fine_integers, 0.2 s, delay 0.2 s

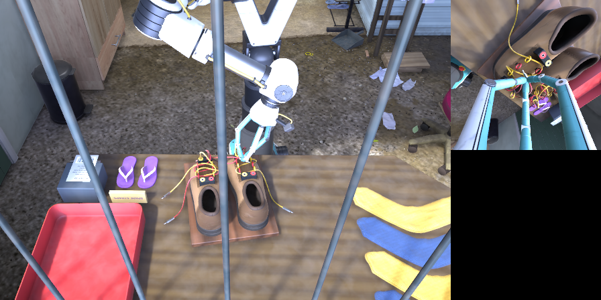R 476 -150 935, 9 -37 -92, 29 -88 38, 1, tips 0 -5 199, 8 5 199, -6 2 199. Base. Camera 1298 -304 1835, -69 8 -72, 14 99 -2
47577,-14981,93455,27187,4316,462,58,0,-485,19879,782,460,19863,-563,248,19871,0,0,0

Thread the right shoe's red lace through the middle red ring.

47504,-14814,92966,26858,4816,226,0,0,48,19698,80,47,19610,107,-104,19599,-16,11,-1
